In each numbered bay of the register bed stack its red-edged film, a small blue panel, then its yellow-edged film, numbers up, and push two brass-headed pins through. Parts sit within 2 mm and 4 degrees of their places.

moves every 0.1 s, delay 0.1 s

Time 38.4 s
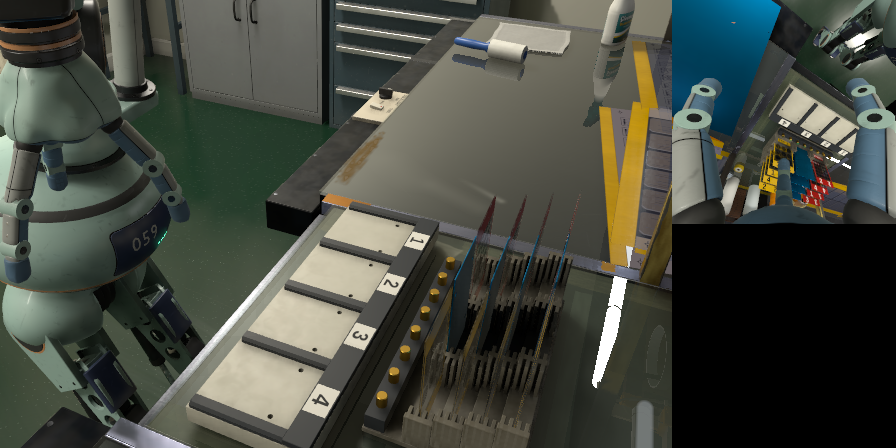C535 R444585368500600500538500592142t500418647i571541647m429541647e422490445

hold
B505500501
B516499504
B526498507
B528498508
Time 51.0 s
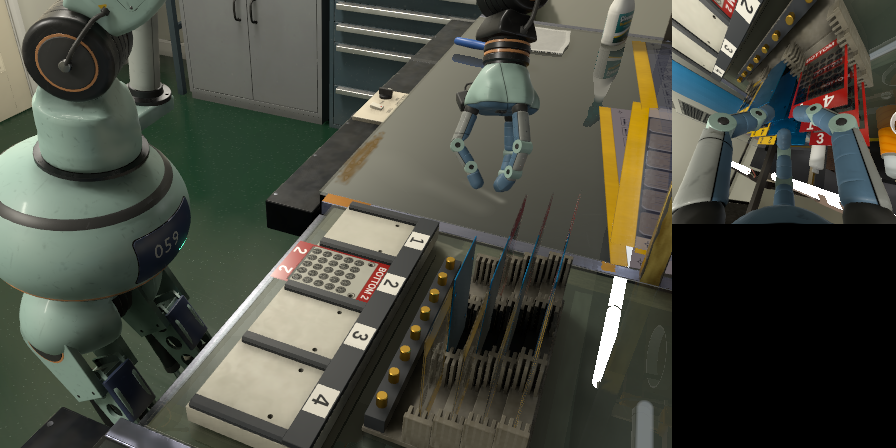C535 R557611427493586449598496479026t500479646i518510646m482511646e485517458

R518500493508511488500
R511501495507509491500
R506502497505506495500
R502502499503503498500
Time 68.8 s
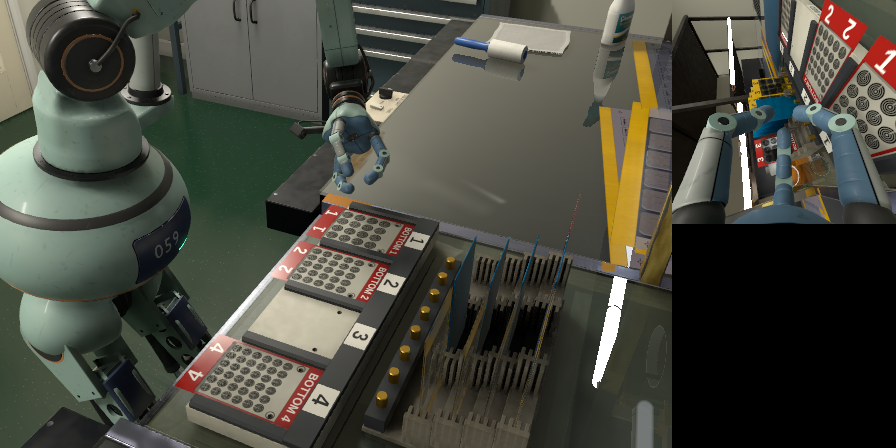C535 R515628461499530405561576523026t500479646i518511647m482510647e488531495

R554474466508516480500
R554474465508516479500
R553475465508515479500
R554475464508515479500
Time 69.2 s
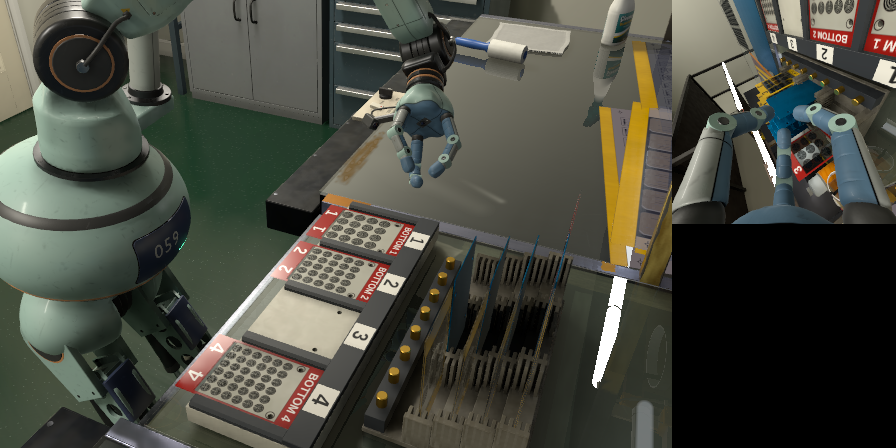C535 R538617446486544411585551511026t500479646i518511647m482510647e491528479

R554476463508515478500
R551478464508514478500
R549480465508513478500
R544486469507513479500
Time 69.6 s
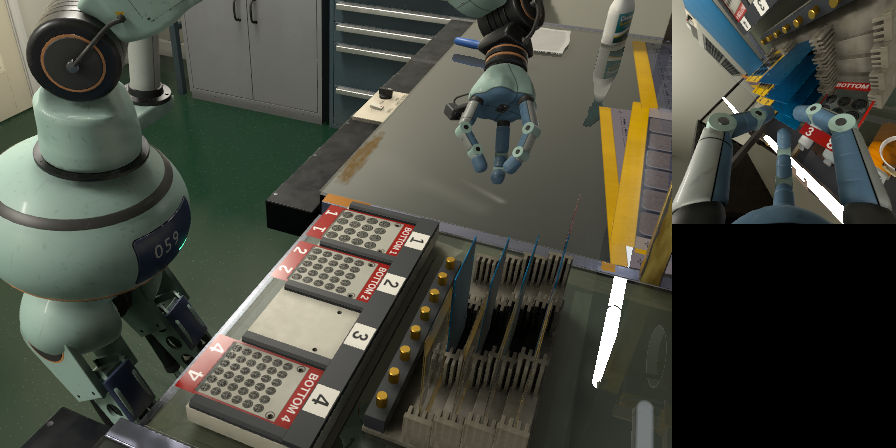C535 R560607430483560422598520493026t500479646i518511647m482510647e495532467

R537491474507512481500
R530497480507511484500
R522501486506510487500
R514505492504507490500
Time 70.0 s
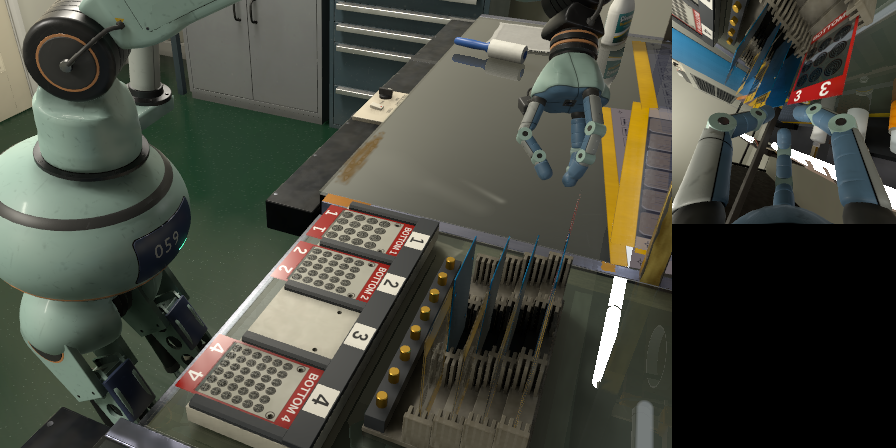C535 R575604419486572432597496475026t500479646i518511647m482510647e500541461

R508506495503505493500
R504504498502503497500
R502502500501501499500
hold
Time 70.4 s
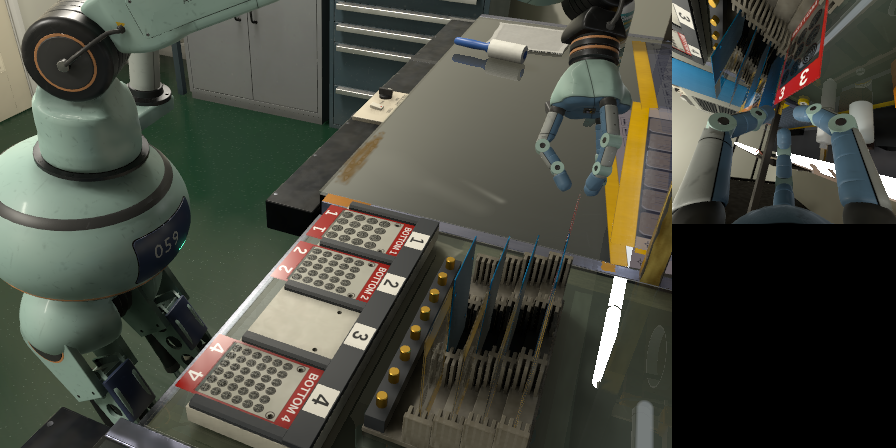C535 R578605417487576436594489468026t500479646i518511647m482510647e501544459

hold
R499512501t500505500i496497500m504497500
R500523502
R500524502t500505500i495497500m505497500
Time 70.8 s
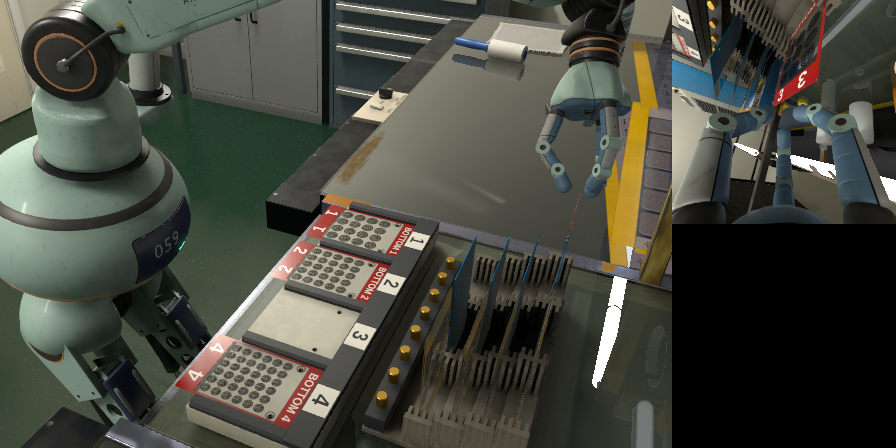C535 R578611418487576436594489468020t500482646i516509647m484509647e502545459

R500517501t500505500i495497500m505498500
R500511500t500505500i495497500m505498500
R500506500t500505500i495497500m505497500
R500503500t500505500i495497500m505497500
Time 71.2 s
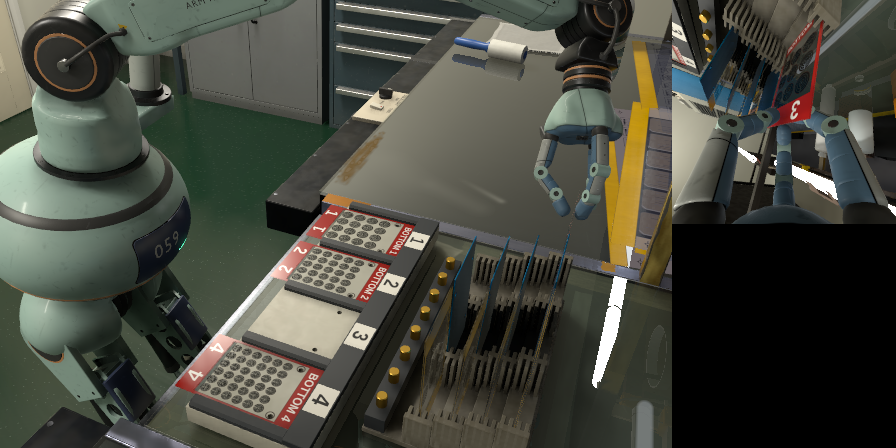C535 R578616418487576436594489468010t500487647i511506647m489507647e502547459

Rt500505500i495497500m505497500
Rt500499500i494497499m505497499
Rt500503498i494497497m505497497
Rt500510494i487492491m512492491
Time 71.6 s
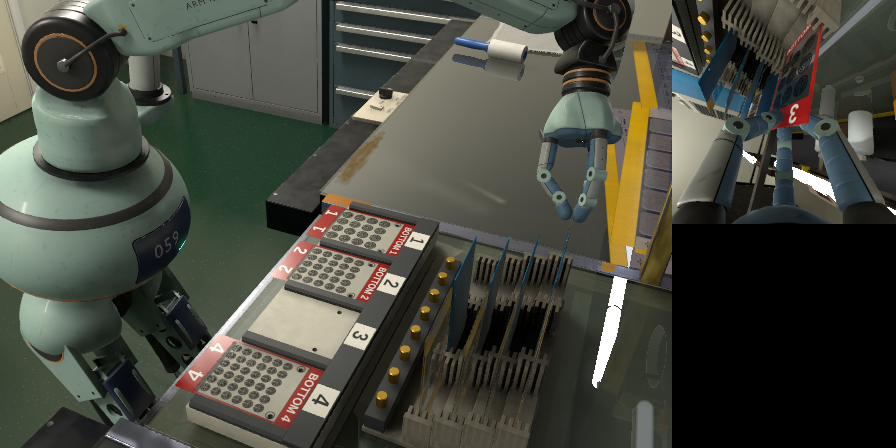C535 R578616418487576436594489468002t500489647i507504648m493504647e502547459

R500498500t500517491i481488485m519489485
R500489500t500517490i480488484m520488484
R499479500m520488485
R499470500
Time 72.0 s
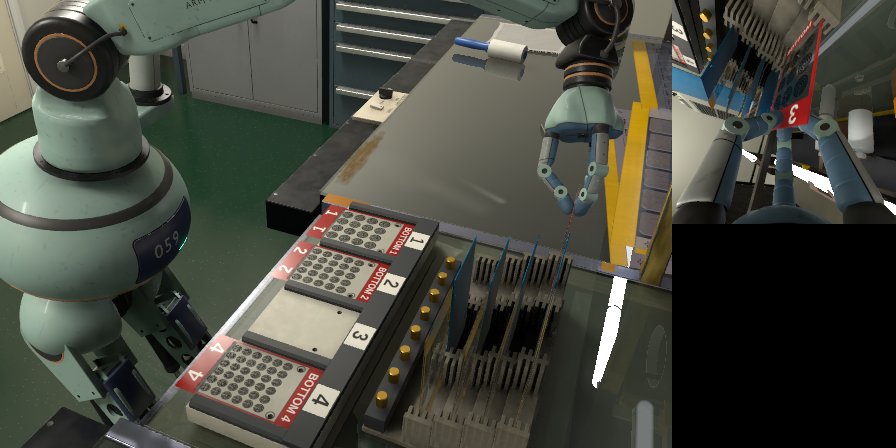C535 R578612418487576436594489468000t500491646i505503646m494504646e502545459

R498466501501501500500t500516491
R491471502510504498500
R483479502520507497500
R471487500528512498500
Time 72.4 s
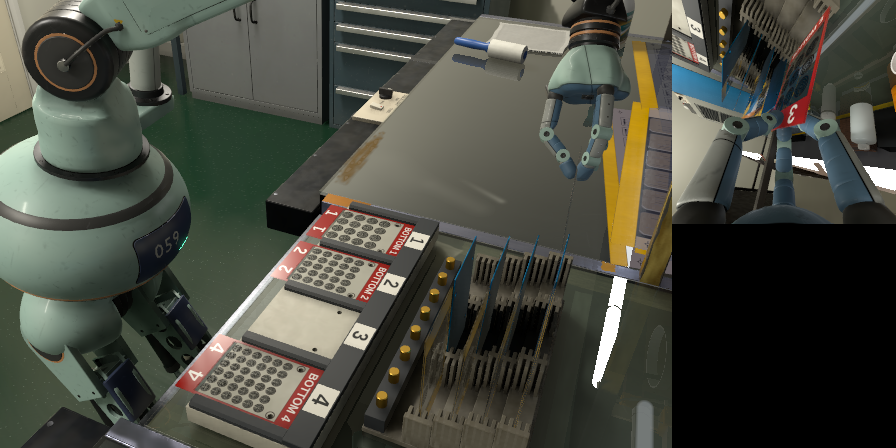C535 R574600419486584448592491462000t500491646i505503646m494503646e497536456

R461496499533515500500
R454504497534517501500
R450511495533518502500
R450516494532519503500
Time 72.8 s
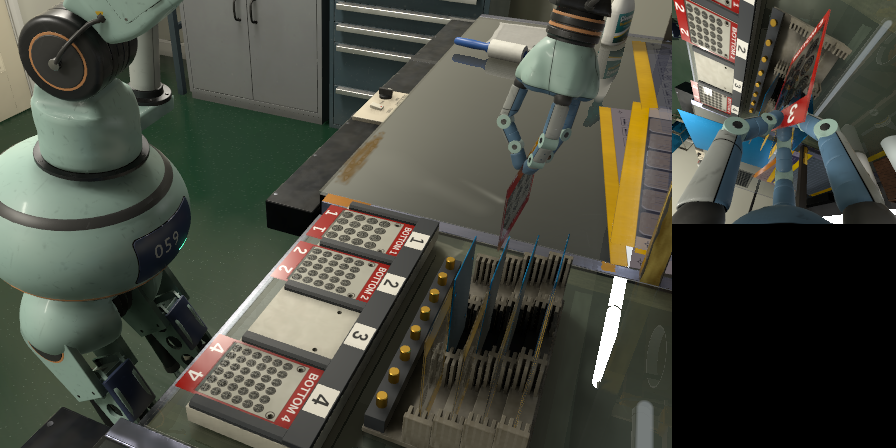C535 R555601420480598497580515442000t500491646i505503646m494503646e486522443

R449519493531520504500
R448521492530521504500
R447523492529522503500
R448524493527523502500
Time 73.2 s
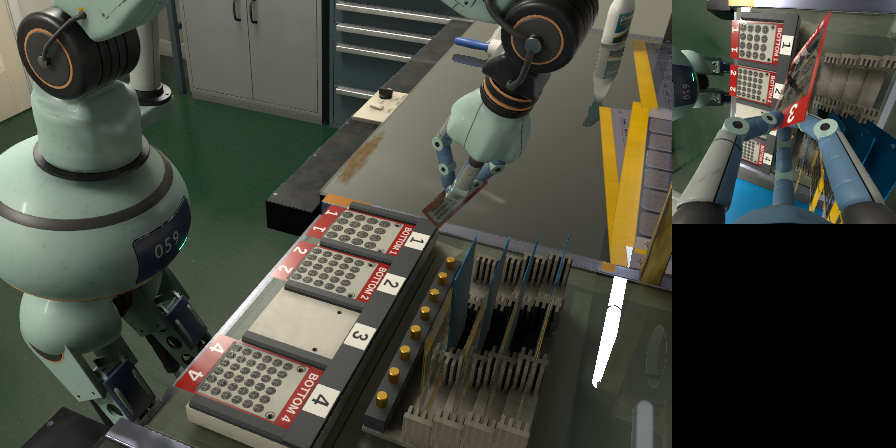C535 R533610419482588545560546434000t500491646i505503646m494503646e476517429

R446526494526524502500
R446526495526525502500
R447526496525525502500
R447526498524526502500
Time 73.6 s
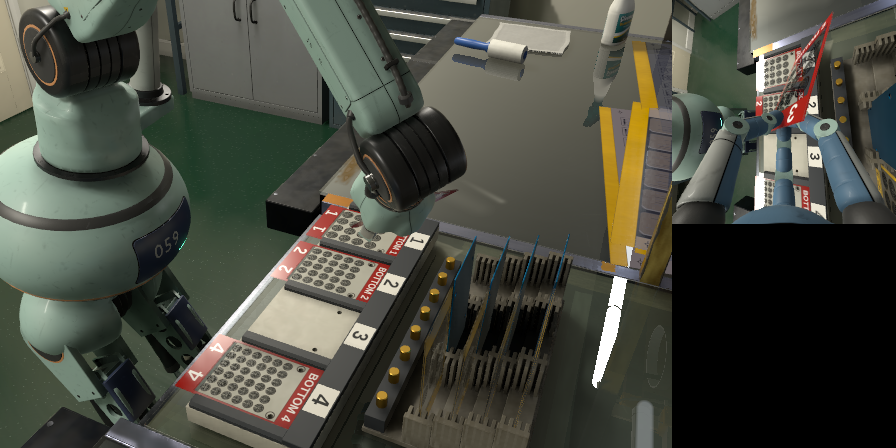C535 R511620418505563577534572439000t500491646i505503646m494503646e467519414

R448526500522527501500
R449526501521529500500
R450526502521529500500
R453525503520530500500
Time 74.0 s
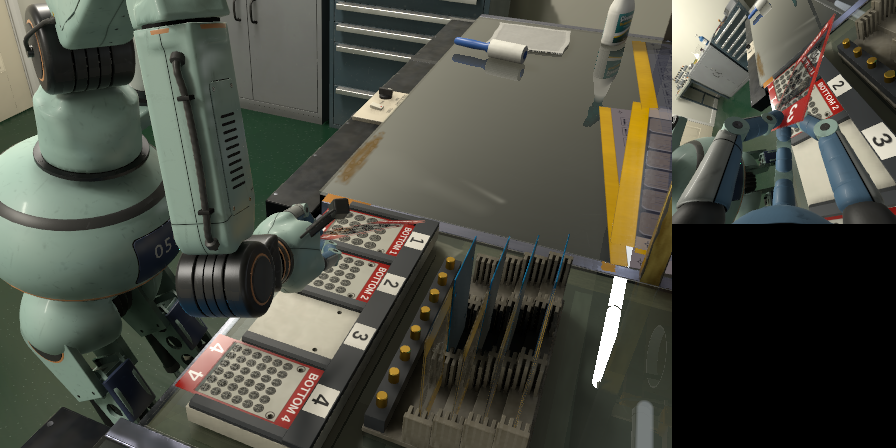C535 R490631419541535584511590457000t500491646i505503646m494503646e455528395

R456525504519531500500
R459525505518532500500
R465524506516531501500
R474521506515528501500
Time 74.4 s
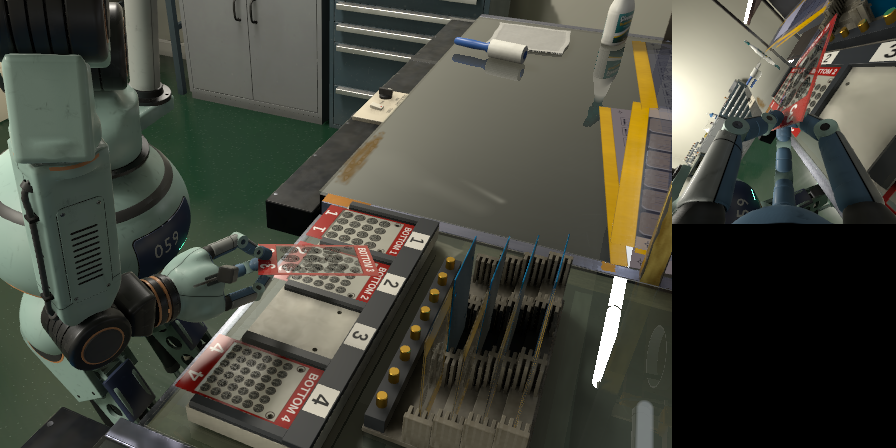C535 R473641420578514561497598481000t500491646i505503646m494503646e435546377

R481519505513525500500
R488517503510521500500
R493514502509518500500
R497510501507513500500
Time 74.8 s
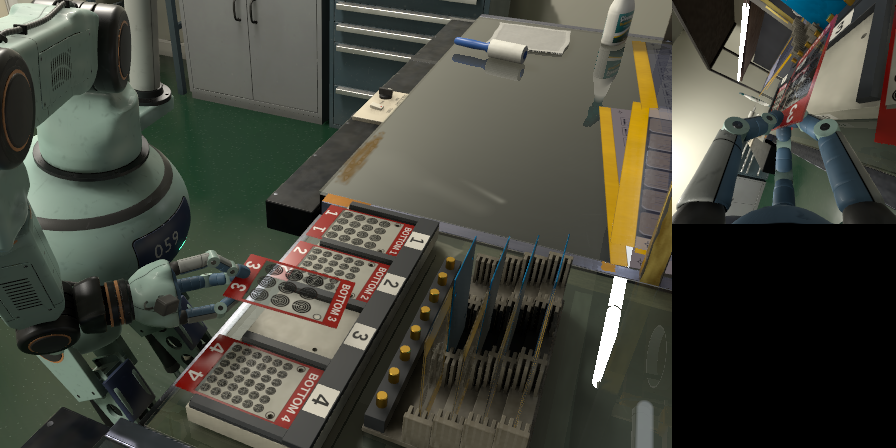C535 R468648420594505533494600501000t500491646i505503646m494503646e420564370

R498508501504508501500
R499504501502504501500
hold
hold
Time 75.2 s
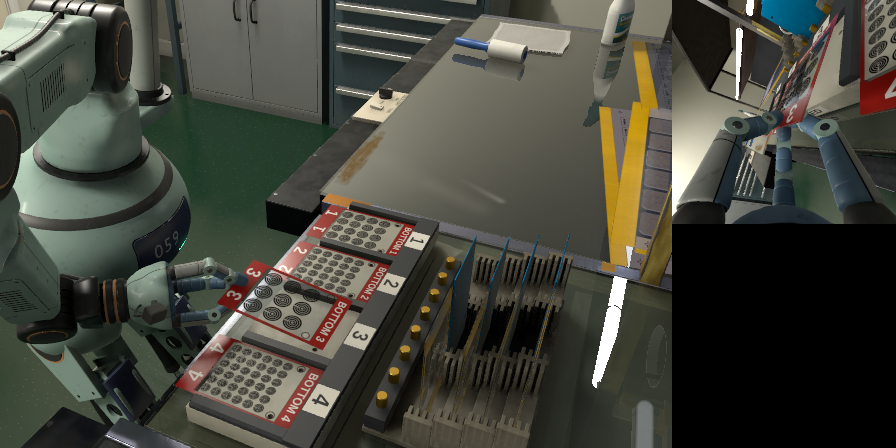C535 R467650420597505526494600506000t500491646i505503646m494503646e417569369

R503508499498500499500
R505516498496501498500
R506516497496501499500
R505513498497501501500
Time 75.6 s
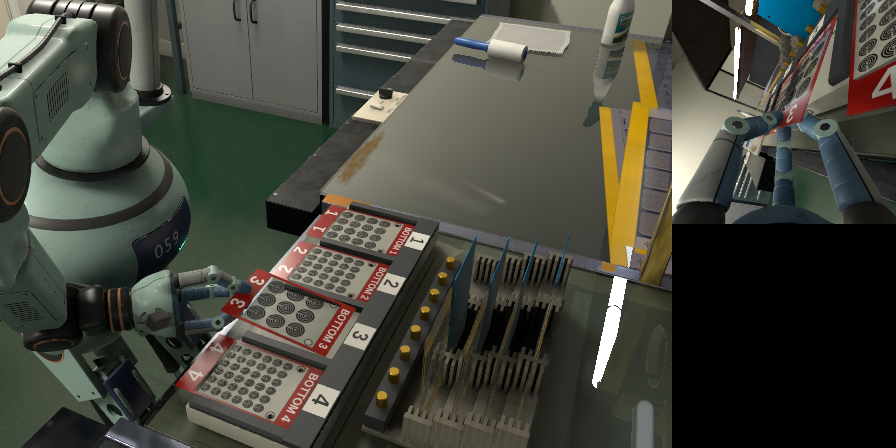C535 R469655419597504525495600501000t500491646i505503646m494503646e420574369

R504510499497500502500
R503509499497500503500
R502506499
hold
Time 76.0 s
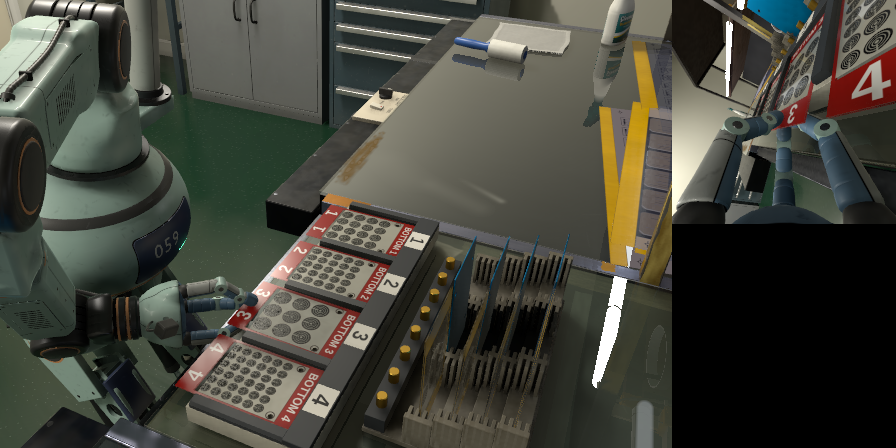C535 R471659419597508524492600498000t500491646i505503646m494503646e422576369

hold
hold
R499499500499500503500t500508495i490494493m510494493
R499499500499500506500t500499500i499500500m501500500
R500500500499500506500t500498500i502501500m498501500
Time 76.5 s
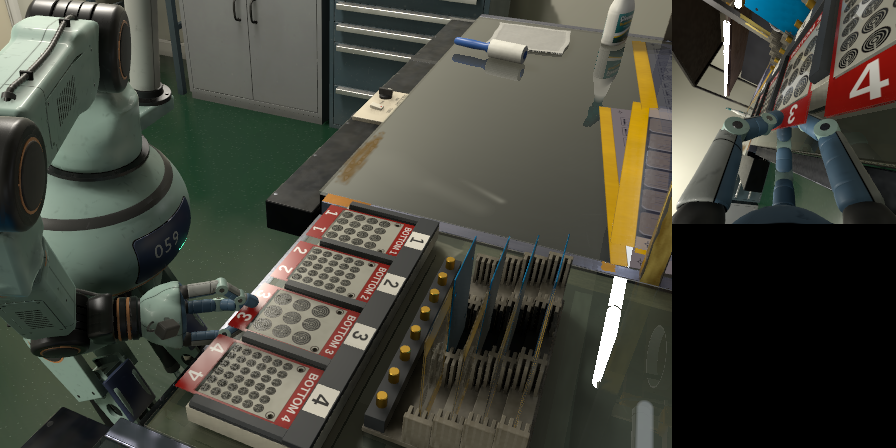C535 R470659419596511524489599497000t500491646i506504646m494504646e422573369

R500500500499500505500t500496500i503502500m496502500
Rt500490500i510505500m491505500
R498500500t500488500i510505500m491505500
R489500505t500493500m492504500
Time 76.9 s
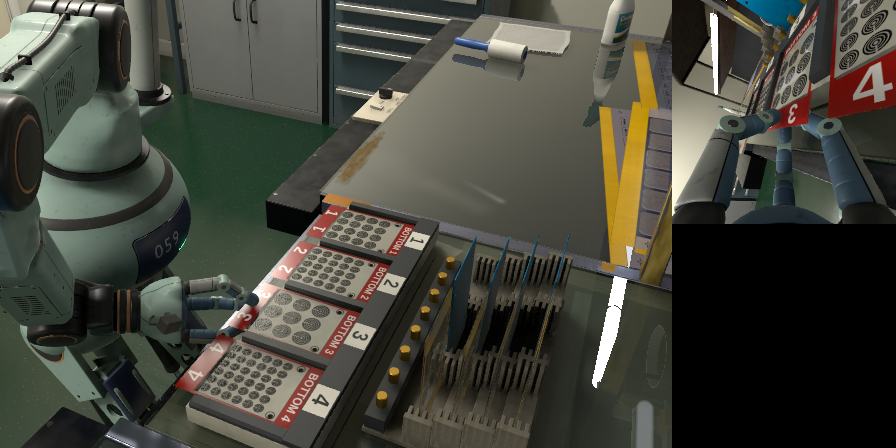C535 R470659419596517524484599496013t500484646i511507646m489507646e422570369

R479499510499499499500
R475494511498497498500t500501500i502501500
R479487510495494497500
R490475505488487496500
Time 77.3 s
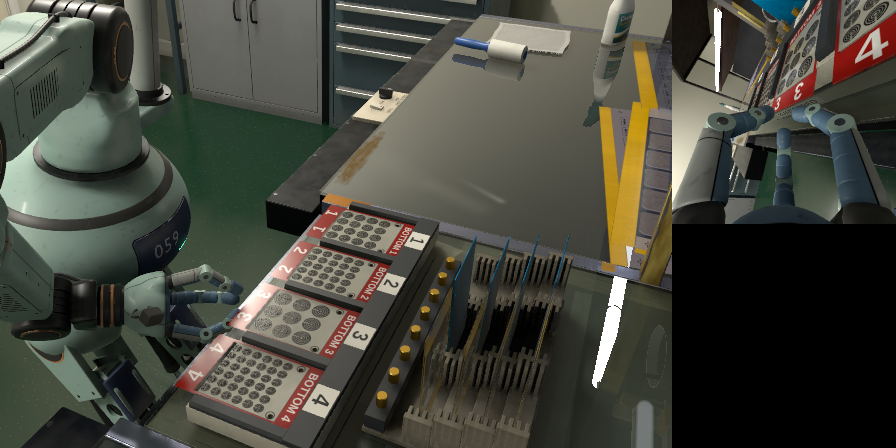C535 R462657423595515526486599493025t500479646i517510646m483510646e408569369

R504465500481481495500
R521462493476477494500
R534464488475475493500
R543467485475475492500
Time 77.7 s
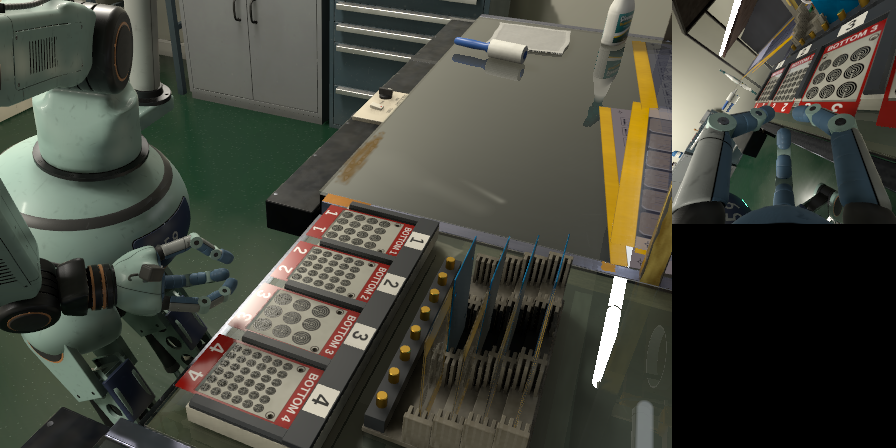C535 R466643422586520547499592462025t500479646i517510646m483510646e426543377

R549469484475476491500
R554471484475478491500
R556472484475479491500
R558473483475480491500
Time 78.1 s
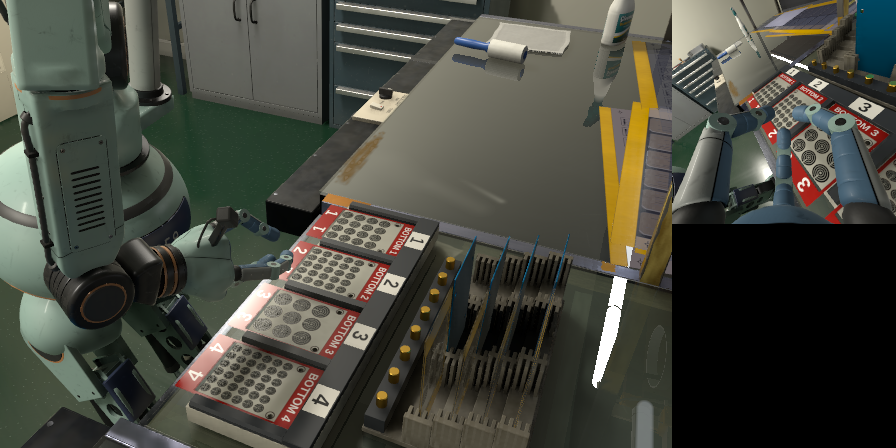C535 R487630416568533565528570435025t500479646i517510646m483510646e448523395

R558474484475481491500
R557476486475483492500
R557477486474483491500
R557479487474482491500
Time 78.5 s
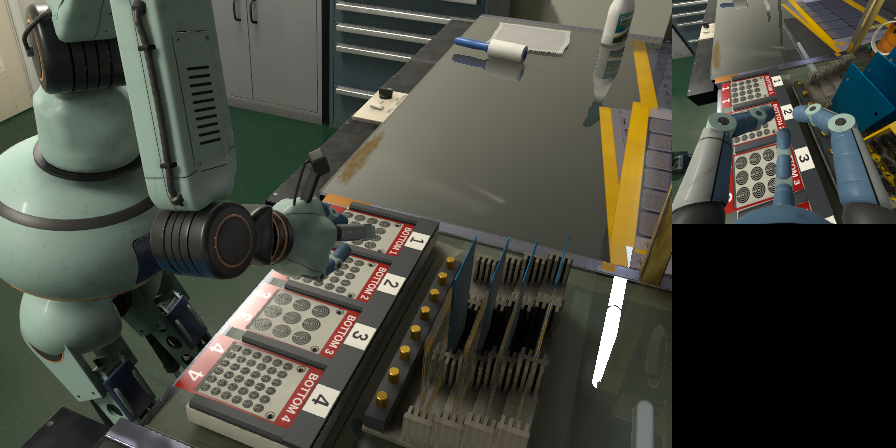C535 R511619410553552567556538426025t500479646i517510646m483510646e457514411

R554482488475483492500
R547488490477485493500
R539494491479486493500
R530500493482488495500
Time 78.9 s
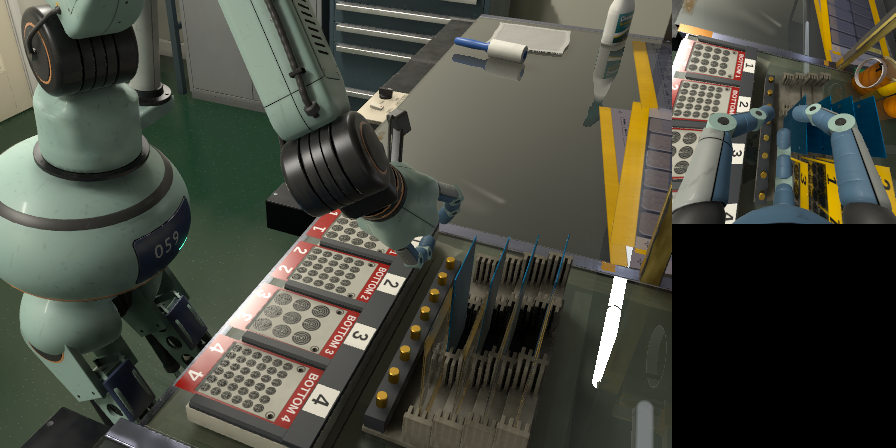C535 R533613405543570557577505437025t500479646i517510646m483510646e463513418

R523504495485490497500
R515507496488492498500
R508507498492494498500
R503504499496497499500
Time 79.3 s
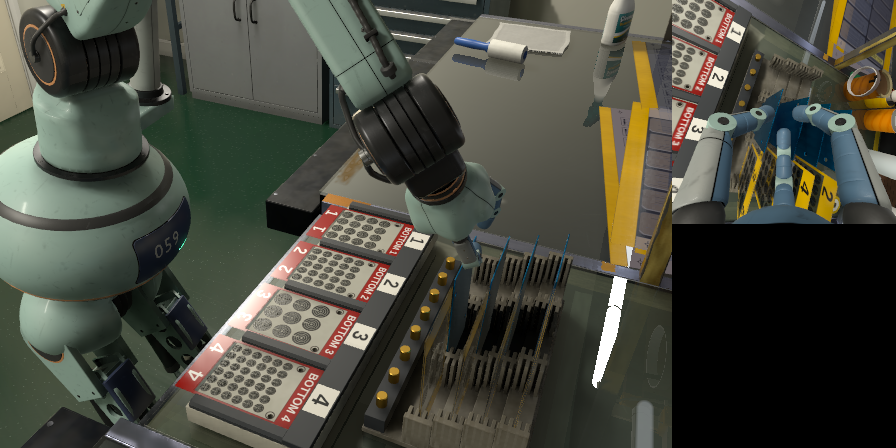C535 R541615403538579548586489449025t500479646i517510646m483510646e467514420

hold
hold
hold
hold
R499512500t500504500i496498500m503498500
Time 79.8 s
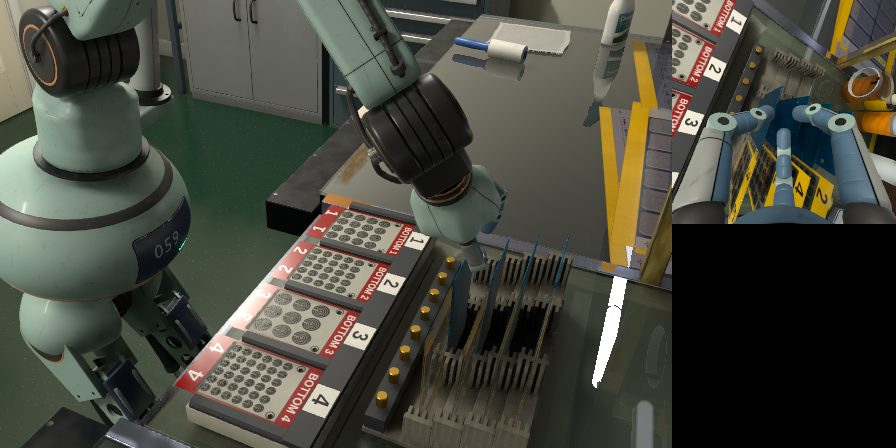C535 R542616402538580547586487451025t500479646i517510646m483510646e467514420

R498523500
R499524500499501500500t500504500i496498500
R500518500t500504500i496498500m503498500
R500511501500500500500t500504500i496498500m503498500
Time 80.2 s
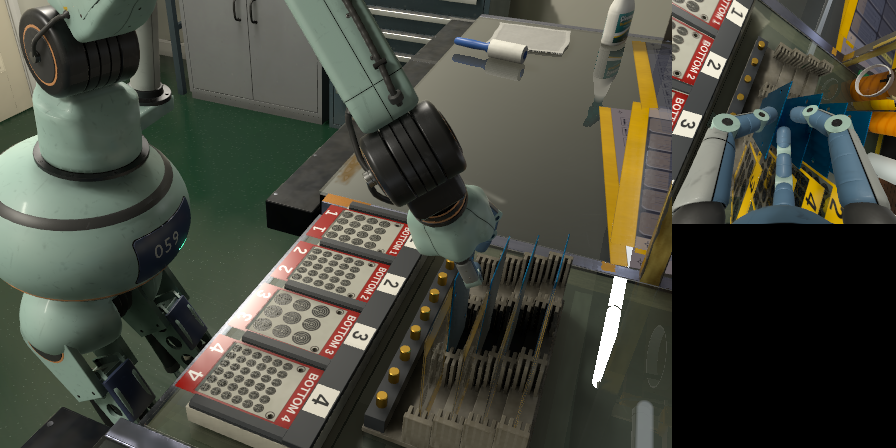C535 R542625402539580546586487451016t500484646i513508646m486508646e470518418

R499506500t500504500i496498500m503498500
Rt500504500i496497500m504498500
R500501500t500504500i496497500
Rt500504500i496497500m504498500
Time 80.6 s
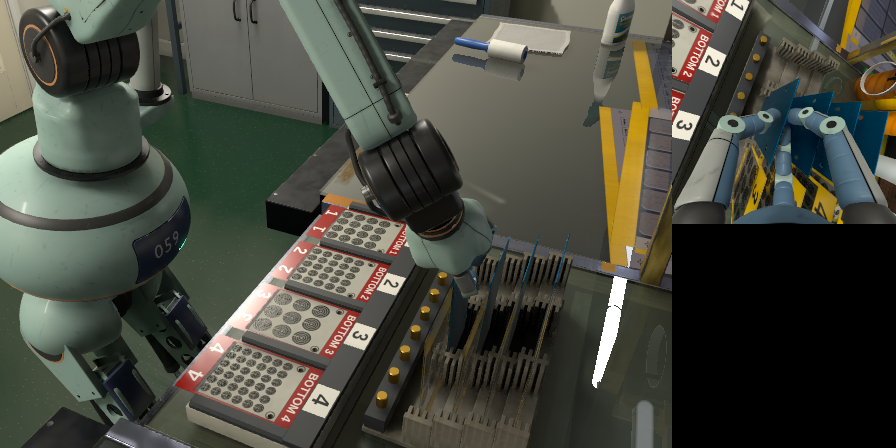C535 R541626402538580547586487451007t500489646i509505647m489506646e470519417

Rt500502500i495497499m504498500
Rt500499500i500500499m504498500
R500498500m504497500
R500490500501499502500m505497500
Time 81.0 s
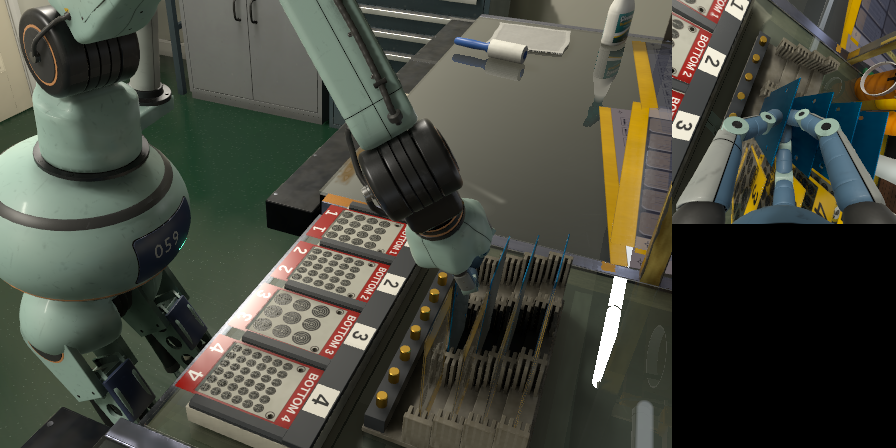C535 R541626402538580547586487451004t500489647i507505647m492505647e470519417

R500480500501497503500t500507497i492495496m507496495
R500471500502496504500t500518490i478487485m520488484
R499467502502495506500t500527482i468482472m529483471
R496472511499489510500t500527481i468482470m531482469
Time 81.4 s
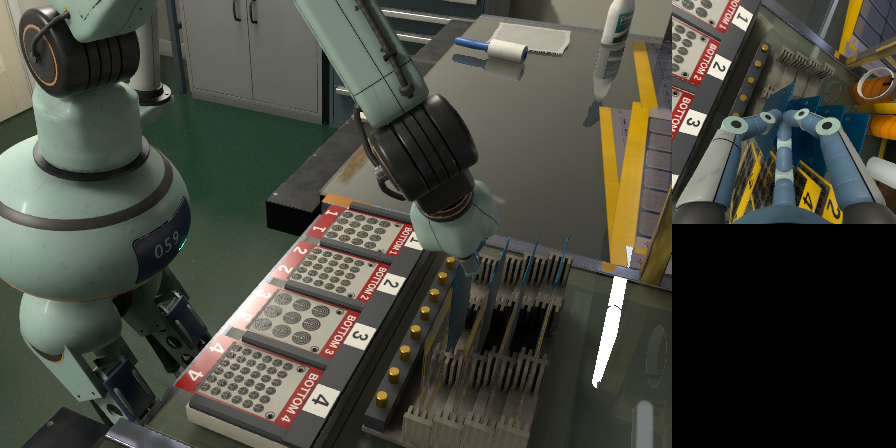C535 R541617403532580550589493454000t500491646i505502645m495503646e469516419

R491482521495483515500
R486491531490478518500m530482470
R482497538486474520500
R480503541483472520500t500524483
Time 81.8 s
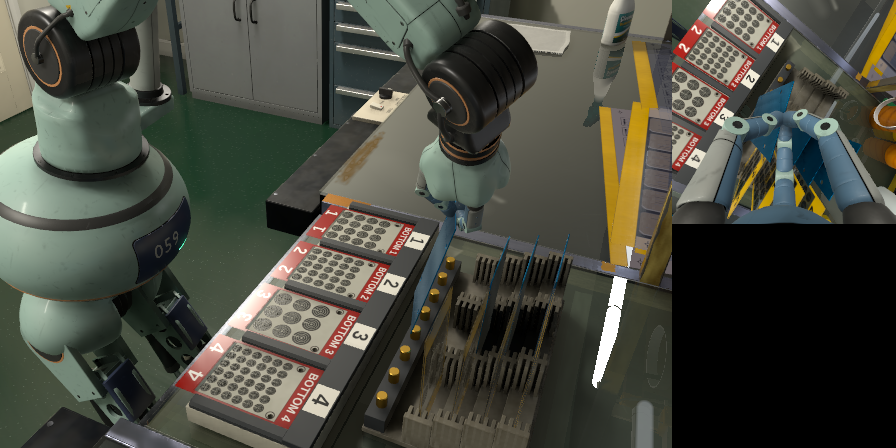C535 R535610413499589545597511480000t500493645i504502645m495504646e473514429

R479509542482472520500
R478513542482472519500
R477515542481471518500
R477517542481470517500
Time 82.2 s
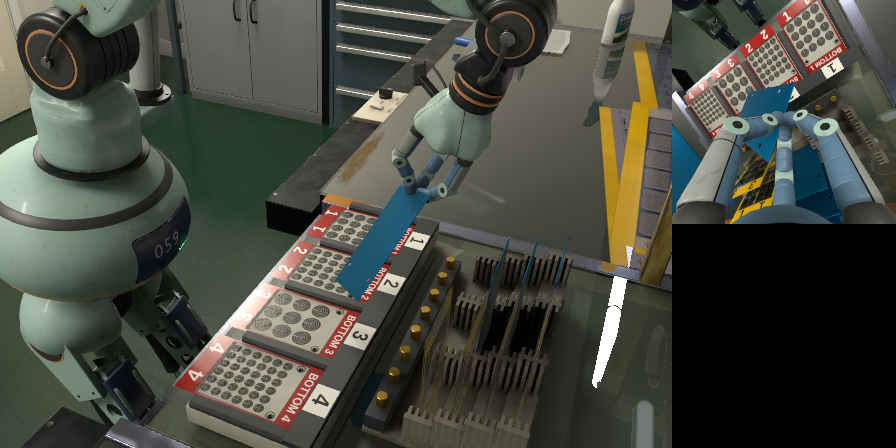C535 R525614429461591511592538513000t500493645i504502645m495504646e479513445

R476519542482470515500
R475521541482470514500
R474522540481470514500
R475523539481469513500
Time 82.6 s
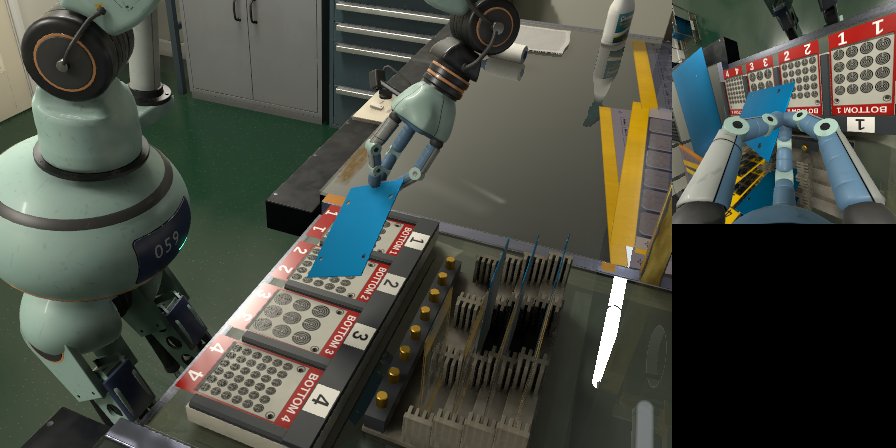C535 R514622445447577465569563536000t500493645i504502645m495504646e484517465

R474524538482468512500
R472524537482468511500
R472524534483468510500
R472525533483467509500
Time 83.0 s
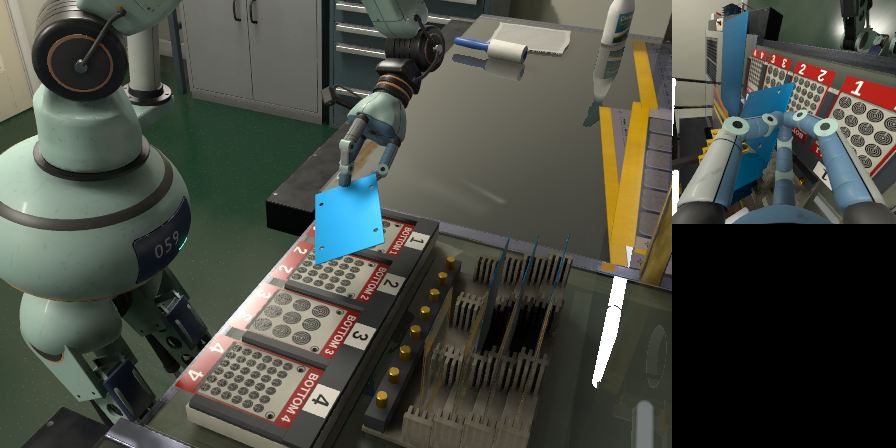C535 R504632460463553424536584540000t500493645i504502645m495504646e487527489

R473524531483467508500
R475522527483467507500
R478521522485468507500
R482519517487470506500
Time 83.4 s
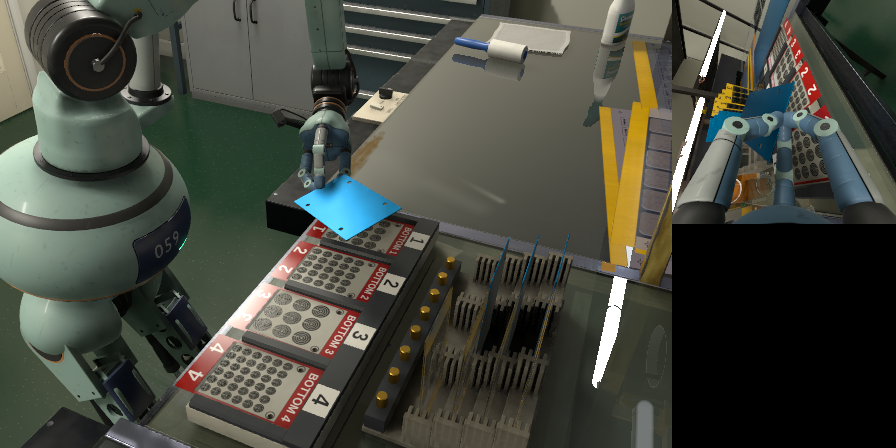C535 R494641473503528404507596528000t500493645i504502645m495504646e481542516

R486516512488474505500
R490514508490478504500
R494511505492482504500
R496508502495487503500
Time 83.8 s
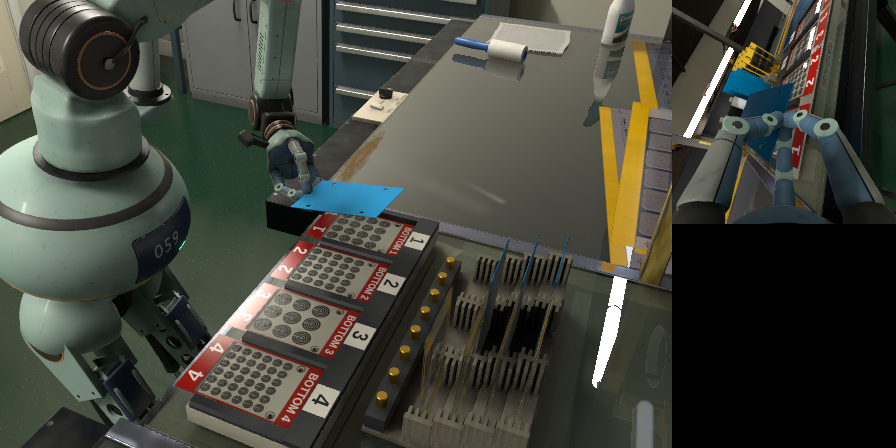C535 R490648478541512409491599509000t500493645i504502645m495504646e474555531

R498506500497491502500
R500503500498495501500
hold
R500500500
